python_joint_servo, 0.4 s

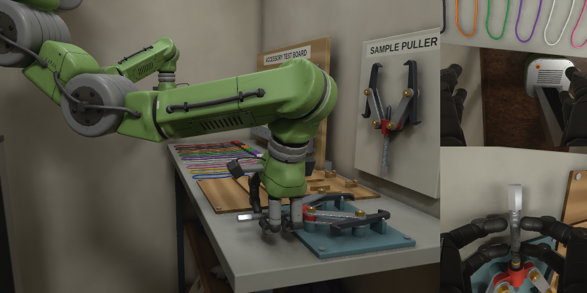R joints 32 -2 40 61 146 143 12, 459 -325 18, 3 41 -91, 6 91 41, 13, tips 18 -14 129, 18 15 130, -18 15 130, -18 -14 129. L joints 27 -32 78 69 65 -154 129, 393 354 119, 0 0 -100, 0 -100 0, 126, tips 18 74 147, 18 -74 147, -18 -74 147, -18 74 147. Torso joints 788. Base. Camera 202 -838 259, 30 94 -18, 95 -31 -1
right.servo_j([0.552, -0.029, 0.706, 1.073, 2.557, 2.496, 0.214])
right.gripper.move(0.013)
right.move_thumb(0.018, -0.014, 0.129)
right.move_index(0.018, 0.015, 0.130)
right.move_middle(-0.018, 0.015, 0.130)
right.move_ring(-0.018, -0.014, 0.129)
left.servo_j([0.467, -0.559, 1.370, 1.200, 1.141, -2.693, 2.246])
left.gripper.move(0.126)
left.move_thumb(0.018, 0.074, 0.147)
left.move_index(0.018, -0.074, 0.147)
left.move_middle(-0.018, -0.074, 0.147)
left.move_ring(-0.018, 0.074, 0.147)
torso.move(0.788)
base.move(0.000, 0.000, 0.000)

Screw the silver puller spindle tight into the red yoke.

right.servo_j([0.047, -0.199, 0.709, 1.269, 1.858, 2.211, 0.714])
right.gripper.move(0.012)
right.move_thumb(0.018, -0.014, 0.130)
right.move_index(0.018, 0.014, 0.130)
right.move_middle(-0.018, 0.014, 0.130)
right.move_ring(-0.018, -0.014, 0.130)
left.servo_j([0.466, -0.558, 1.370, 1.197, 1.141, -2.693, 2.247])
